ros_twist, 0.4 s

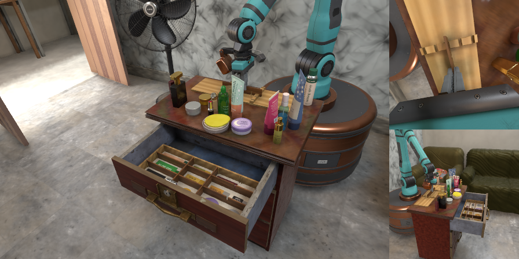R 485 -71 658, -2 8 -100, 96 30 0, 3. Camera 1217 555 1152, -47 -65 -59, -77 63 -8

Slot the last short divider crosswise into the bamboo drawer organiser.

twist: {linear: {x: 0.001, y: 0.002, z: 0.087}, angular: {x: 0.00, y: 0.00, z: 0.00}}
gripper: {position: 0.000}
